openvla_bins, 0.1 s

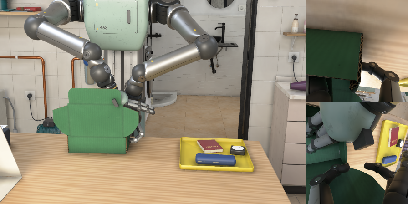R -88 89 1583, 46 85 26, 89 -46 -7, 32, tips 0 -26 129, 23 102 129, 0 24 130, -23 103 129. L -104 167 1651, -10 97 -21, 99 9 -5, 6, tips 0 13 126, 23 -84 142, 0 -11 128, -23 -83 143. Base. Camera 595, 1 -97 -25

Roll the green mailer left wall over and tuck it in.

130 130 128 128 128 128 65 128 128 128 128 128 128 128 128 128 128 128 128 128 128 128 128 128 128 0 128 127 128 128 129 129 128 128 128 128 129 128 128 128 128
